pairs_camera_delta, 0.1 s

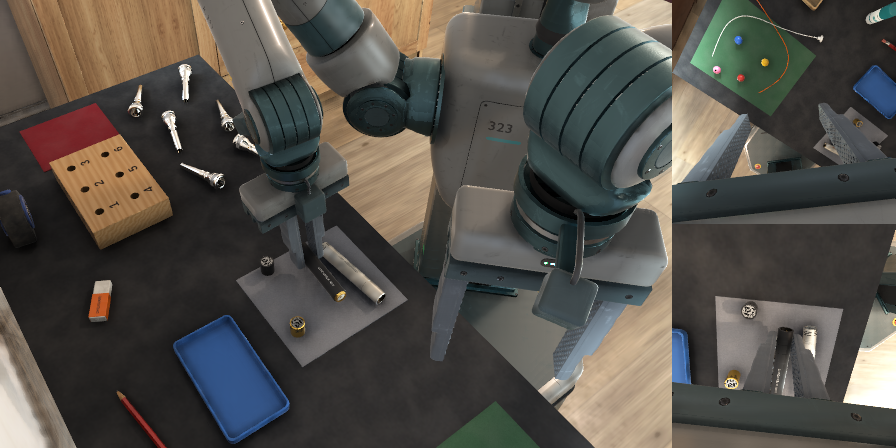R -41 41 884, 6 62 79, 82 -48 31, 19. L 138 106 523, -3 65 76, -99 -14 8, 91. Camera 738, 2 -66 -75

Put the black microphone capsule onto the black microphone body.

R: position x=-14 y=-25 z=-21 rotation rx=-1.3 ry=-1.0 rz=-5.8 grip=-19 | L: position x=-27 y=-10 z=+41 rotation rx=+1.0 ry=-1.2 rz=+3.1 grip=-17
